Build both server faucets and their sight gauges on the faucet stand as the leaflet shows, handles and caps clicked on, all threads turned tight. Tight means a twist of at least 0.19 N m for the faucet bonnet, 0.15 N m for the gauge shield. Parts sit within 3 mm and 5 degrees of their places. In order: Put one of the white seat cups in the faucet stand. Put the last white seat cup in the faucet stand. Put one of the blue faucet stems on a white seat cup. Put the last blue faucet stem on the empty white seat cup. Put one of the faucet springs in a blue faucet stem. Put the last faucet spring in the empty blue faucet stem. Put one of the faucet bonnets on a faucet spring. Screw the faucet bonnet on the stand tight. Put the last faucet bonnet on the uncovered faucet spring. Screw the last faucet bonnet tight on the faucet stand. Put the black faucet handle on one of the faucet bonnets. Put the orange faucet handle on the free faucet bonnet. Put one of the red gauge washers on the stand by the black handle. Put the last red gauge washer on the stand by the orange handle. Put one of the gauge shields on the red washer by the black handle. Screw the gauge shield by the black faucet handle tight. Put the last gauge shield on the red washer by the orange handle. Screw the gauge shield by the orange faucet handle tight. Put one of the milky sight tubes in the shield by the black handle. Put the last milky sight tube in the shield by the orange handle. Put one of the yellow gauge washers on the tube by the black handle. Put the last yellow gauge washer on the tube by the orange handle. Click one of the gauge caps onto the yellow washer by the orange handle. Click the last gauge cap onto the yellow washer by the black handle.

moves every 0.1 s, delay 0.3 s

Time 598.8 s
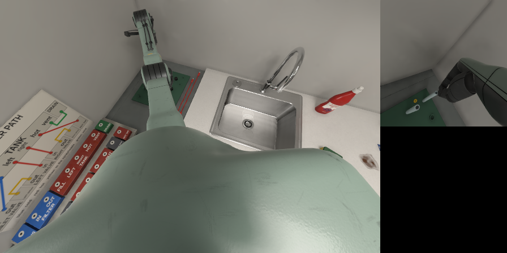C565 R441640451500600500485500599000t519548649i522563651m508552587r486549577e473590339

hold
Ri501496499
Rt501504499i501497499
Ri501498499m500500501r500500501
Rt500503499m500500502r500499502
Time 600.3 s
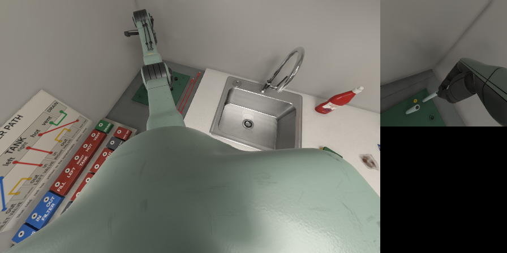C565 R441640451500600500485500599000t519546649i523561650m508552587r486549577e473590339

Rt500502499i499504501
Rt500495500i499511502m500500501r500500501
Rt500488499i498517501
Rt500487499i497521501m500500501r500500501
Rt500492500i498511499m500500501r500500501
Ri499504499
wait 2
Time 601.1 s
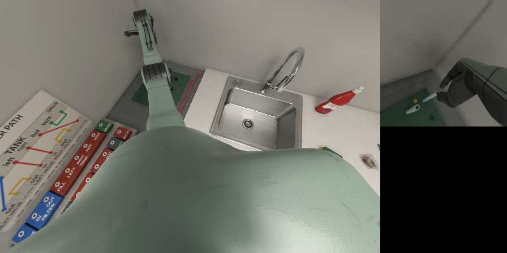C565 R441640451500600500485500599008t519536648i522576652m508552589r486548579e473590339

hold
Rt501501500
R500501500
R500504501
R500508501
R500510501
R500511500
R500512500
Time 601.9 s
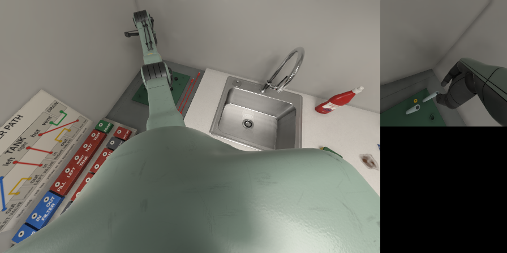C565 R441642451500600500485500599013t520534649i521579651m508552590r486548580e473589339

R500512500
R500510500
R500508500
R500507500
R500505500
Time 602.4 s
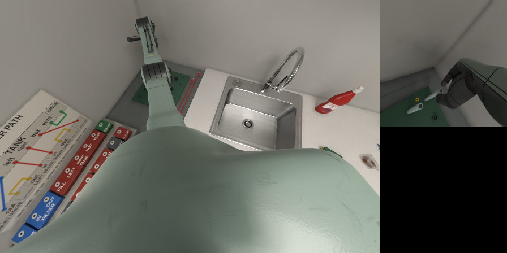C565 R441648451500600500485500599013t520534649i521579651m508552590r486548580e473589339

hold
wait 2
Rt500502500i500498500
Rt500505500i501495500
hold
Rt499504500i500495500
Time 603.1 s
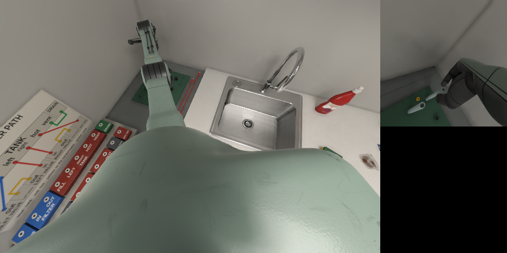C565 R441650452500600500485500599013t520534649i521579651m508552590r486548580e473589339

Rt500504500i500495500
Rt500504500i500495500
Rt500504500i501495500
Rt500500499i500497500
Rt500506498i501492497m500500499r500500499
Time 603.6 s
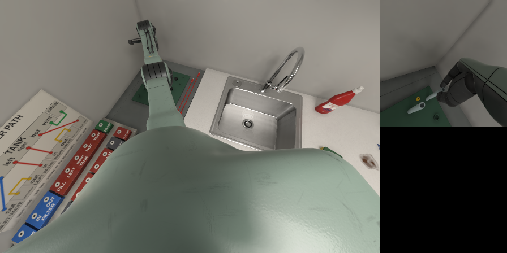C565 R441650452500600500485500599003t519540649i521573651m508552590r486548580e473589339

Rt501513496i502486495m500500496r500500496
Rt502519494i503483493
Rm500500496r500500496
Ri503483494m500500496r500500497
Rt503512496i502489496m500500496r500500497
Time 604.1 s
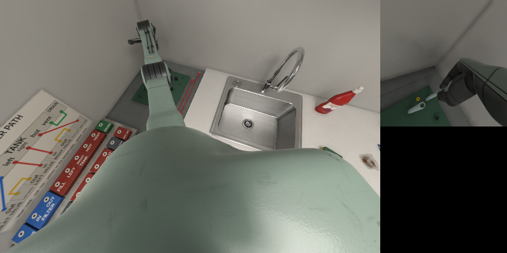C565 R441650452500600500485500599000t519541648i522568650m508552588r486549578e473589339

Rt503508498i501493498m500500496r500501497
Rm500500496r500501497
Rm500500496r500501497
Rt501506498i500495498m500500498
Rt500502500i500498500m500500501r500500501
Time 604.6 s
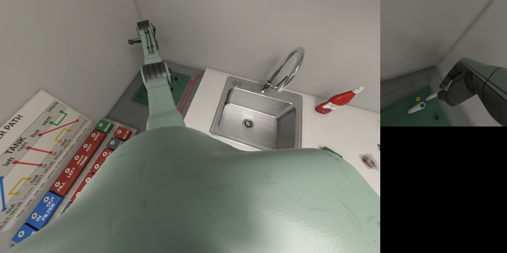C565 R441650452500600500485500599000t519542648i522568650m508553582r486549573e473589339

Rt500499500i501500500m500500502
Ri501500500m500500502
Ri500501499
Rt500499500
Rt500497500i499504500
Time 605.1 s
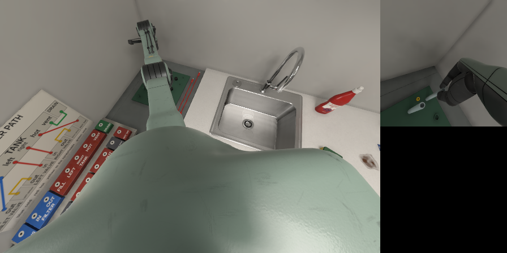C565 R441650452500600500485500599001t519541649i522569651m508553580r486550571e473589339

Rt500496500
Rt500498500i499504500m500500502r500499502
Rt501500500m500499504r500499505
Ri500501500m500498505r500499506
Rm500499504r500500505
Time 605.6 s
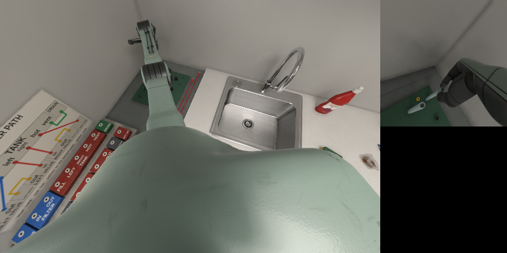C565 R441650451500600500485500599006t519538649i522573650m508553581r486550571e473589339

R501500500m500500503r500500503
Rm500501503r500500502
Ri499500500
Rt500502500i500497500m500501502
Rt500505500i500494500
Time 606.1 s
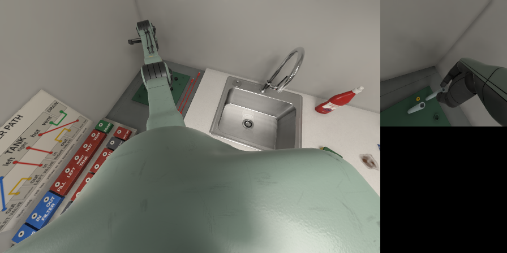C565 R441650452500600500485500599006t519538649i522575650m508551587r486549579e473589339

hold
Rt500504500i501494500
Rt500502499i501496499
Rt500507498i501492497m500500498r500500498
Rt501512496i502488495m500500496r500500496
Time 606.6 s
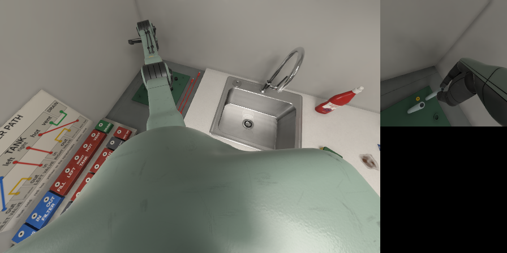C565 R441651452500600500485500599001t520541649i521571651m508552589r486548580e473589339

Rt502513496i502488496
Rt502514496i502488496m500500496r500500496
Rm500500496r500500497
Ri502487496m500500496r500500497
Ri502486495m500500496r500501497
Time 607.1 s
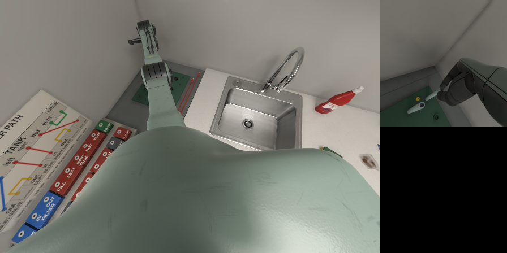C565 R441651452500600500485500599000t519542648i522568650m508553586r486548576e473589339

Rt502514496m500500496r500501497
Rt502510497i502490497m500500498r500500498
Rt500503499i500497499m500500501r500499501
Rt500500499i500501500m500500502r500499502
Rt500499500i500501500m500500502
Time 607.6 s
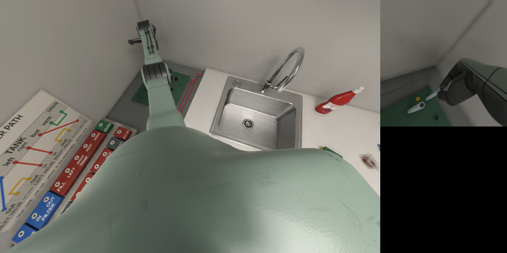C565 R441651452500600500485500599000t519543648i522568650m508553580r486549571e473589339

Ri500501500
Rt500499500i500501500
Rt500497500i499503500
Rt500494500i499507500m500500503r500500503
Rm500499504r500500505
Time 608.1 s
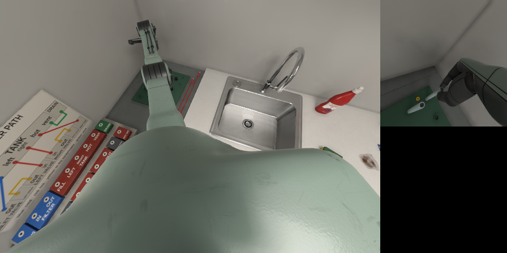C565 R441651452500600500485500599002t519540649i522570650m508553581r487548572e473589339

Rt501498500m500500506r500500505
Ri500501500m500499504r500500504
Rm500500503
Rm500500502
Rr500500501
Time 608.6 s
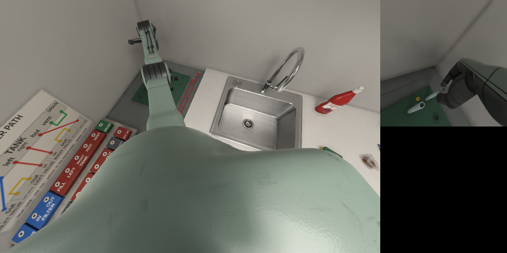C565 R441651452500600500485500599010t519535648i521577650m508552587r487548577e473589339

R500499500
R500495500
R500491500
R500487500
R500484500
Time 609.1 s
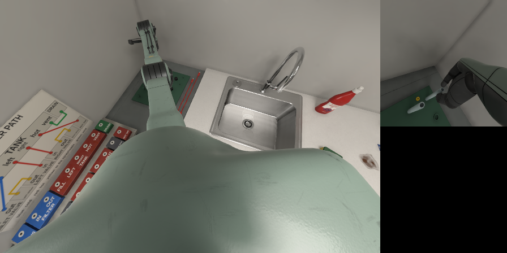C565 R441650452500600500485500599010t520535648i521577650m508552589r486548580e473589339

R500481500
R500483500
R500490500
hold
hold
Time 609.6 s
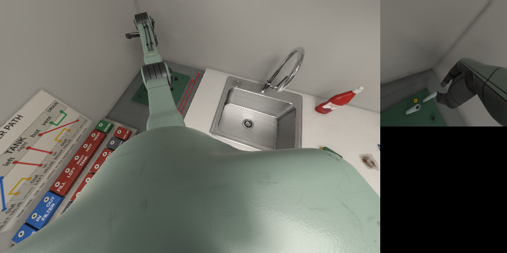C565 R441642452500600500485500599010t520535648i521577650m508552589r486548580e473589339

hold
hold
hold
hold
hold
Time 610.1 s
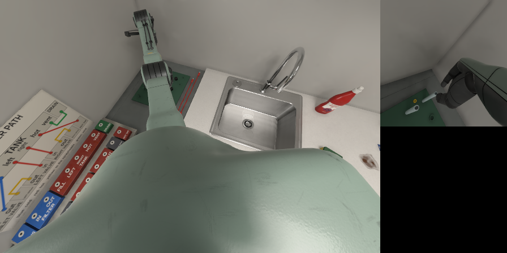C565 R441641452500600500485500599010t520535648i521577650m508552589r486548580e473589340

Ri500501500
R501500500t499494502i500508502m499500507
Rt499479503i499525503m498508529
Rt500463501i506538500m498535551
Rt501460497i506536496m498562549
Rt501472496i507523496m502562528
Ri506510498m503536506
Rm502516500
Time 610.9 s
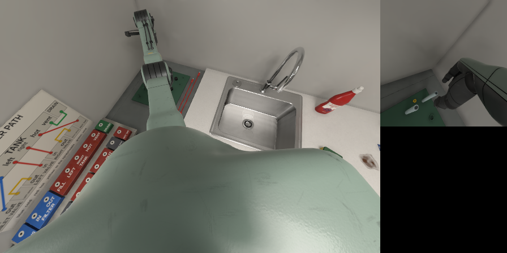C565 R441640452500600500485500599048t519515652i521602653m506561622r486548580e473589340

Ri502500500
R500499499t500502500i500499500m501496500
R499499496t500505501i500496500m500490500
R499500492t500508501i500494500m500488500
R500506493t500510501i501494499m500490500
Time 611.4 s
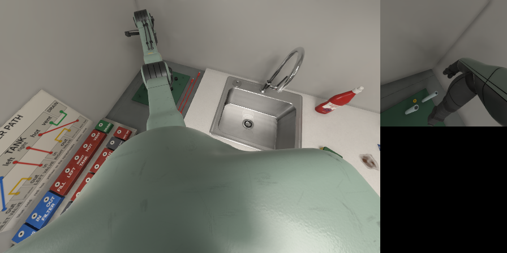C565 R441641452500600500485500599115t520487647i531624650m508625650r486548580e473589340

R500510497t499511500i500494498m500490500
R500507500t499511500i500494499m500490500
Rt500510500i500492500m500489500
Rt500510500i500490500m500489500
Rt500511500i500489500m500489500
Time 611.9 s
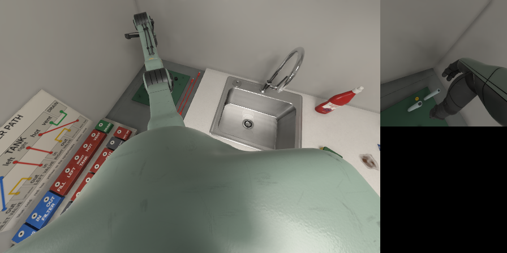C565 R441642449500600500485500599092t520499649i531612650m508609650r486548580e474595338

Rt500510500i500490500m500489500
Rt500510500i500490500m500489500
Rt500509500i500490500m500489500
Rt500509500i500489500m500489500
Rt500510500i500489500m500495500
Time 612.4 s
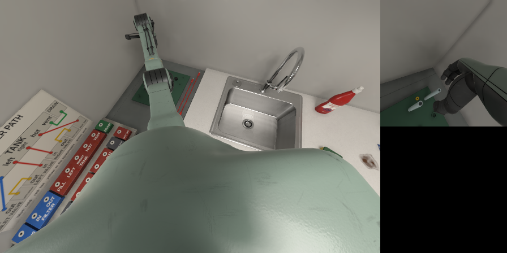C565 R441643449500600500485500599059t519516649i530598650m508591650r486548580e473594338

Rt500510500i500489500m500497500
Rt500505500i500495500
Rt500504500i500496500
R500501500t500502499m500498499
R500503502t500501500m500499500
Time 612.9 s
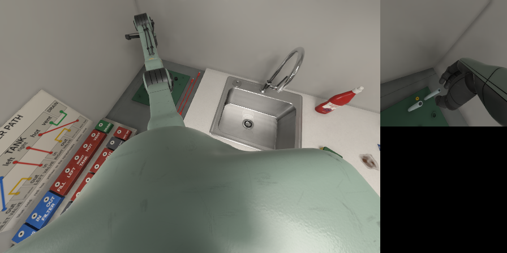C565 R441643449500600500485500599030t519530649i531580650m508578650r486548580e473594338

R499507504500500499500t500501500
R499509504t500505499i500497499m500498499r500500499
R499511502t500502500i500500499m500501500r500501500
R500510501i500501500m500501500r500500501
R500509501r500500501
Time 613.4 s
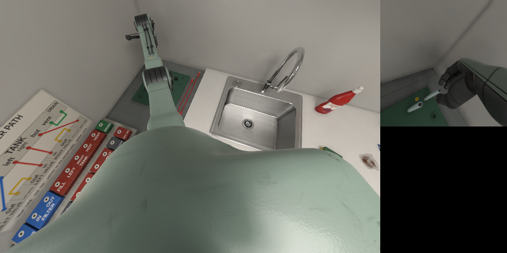C565 R441644450500600500485500599023t519534649i531577650m508576650r486548580e473592338

R500507500
R500506500
R500504500
hold
hold
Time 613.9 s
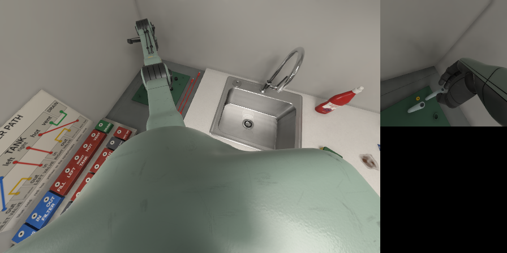C565 R441649451501600500485500599022t519536649i531577650m508577650r487548580e473590339

Rt500503500i500497500m500497500
Rt500505500i500495500m500496500
Rt500505500i500495500m500496500
Rt500505500i500495500m500495500
Rt500504500i500495500m500496500
Rt500504500i500495500m500495500
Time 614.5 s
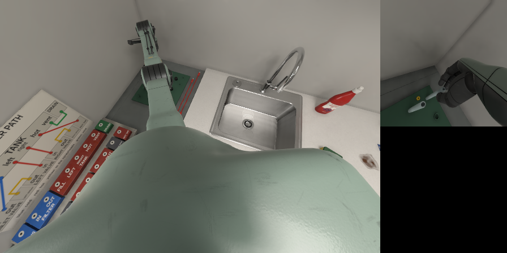C565 R441650451501600500485500599017t520538649i531574650m508574650r487548580e473590339

Rt500504500i500494500m500495500
Rt499500500i500494500m500495500
Rt500503499i500499499m500499499
Rt501508497i499499498m500499498r500500498
Rt501513496i499498498m500497498r500500496
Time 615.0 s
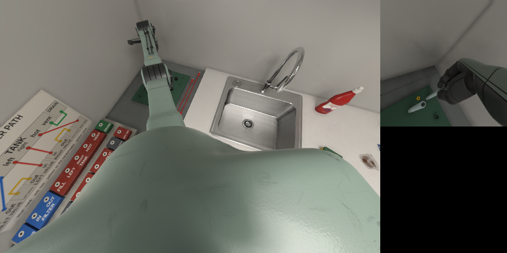C565 R441650451501600500485500599005t520544649i531567650m508568650r487548580e473590339

Rt501512496i499496498m500495498
Ri499495499r500500496
Rr500500497
Ri499495498m499494497r500500497
Rr500501497
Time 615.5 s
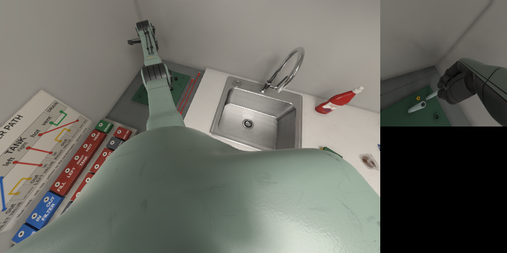C565 R441651451501600500485500599002t520546648i531566650m508568650r487548577e473590339

hold
Rr500501497
R501499498
Rt500509497r500501497
R500498499
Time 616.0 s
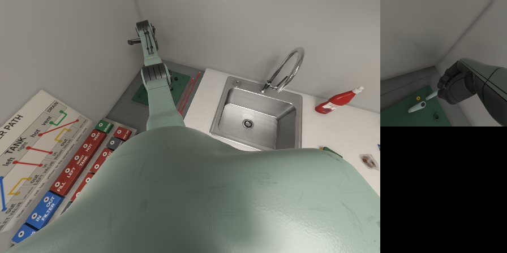C565 R441651451501600500485500599001t520546648i531565649m508568649r487549572e473590339

R500495500
R500494500r500501499
R500494500
R500493500
R500492500
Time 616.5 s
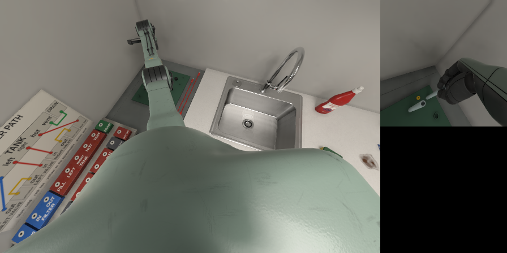C565 R441650450501600500485500599001t520546648i531565649m508568649r486550568e473592338

R500491500
R500490500
R500490499
R500493499
R500497500
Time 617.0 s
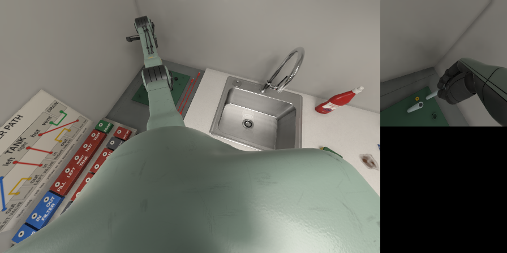C565 R441646451501600500485500599001t520546648i531565649m508568649r486551568e473592339

hold
hold
R500487499502500500500
R500474498505500501500
R499466495507500501500
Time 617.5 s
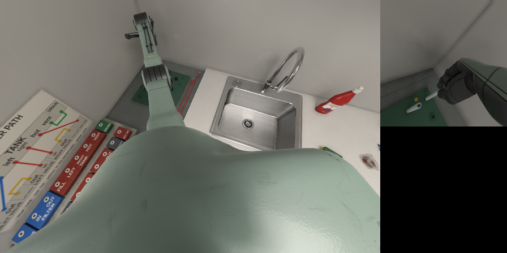C565 R441643450501600500485500599001t520546648i531565649m508568649r486551568e473592339

R498463493507500501500
R496462489507500501500
R493464483507500501500
R491466479507500501500
R488469473506499501500
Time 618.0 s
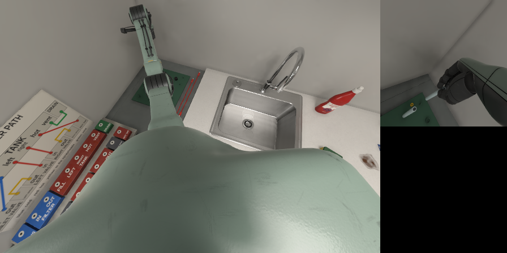C565 R440629449499600510485490598001t520546648i531565649m508568649r486551568e473600336

R485474465505496501500
R482479458504493501500
R478485451503489501500
R476491445501487501500
R475496442500488501500
